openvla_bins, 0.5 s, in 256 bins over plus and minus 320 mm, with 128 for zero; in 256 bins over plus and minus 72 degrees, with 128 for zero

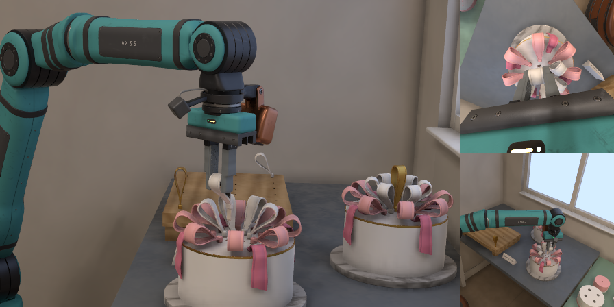R -18 50 1268, -3 98 20, -77 -15 62, 22. Base. Camera 521, 3 -98 -20

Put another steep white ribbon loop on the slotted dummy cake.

128 141 131 128 128 128 43 128 128 128
